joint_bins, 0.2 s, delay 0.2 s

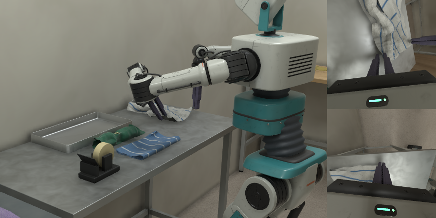R joints 81 30 -85 86 -97 89 148, 508 -131 854, 0 3 -100, -100 3 1, 2. L joints 67 39 -72 82 -79 71 28, 516 91 851, -4 -57 -82, -12 -81 57, 16. Torso joints 334. Base. Camera -838 1486 1446, 67 -69 -28, -71 -70 3

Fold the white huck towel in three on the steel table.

128 128 128 128 128 128 128 6 131 133 130 130 131 133 127 32 128 128 128 128
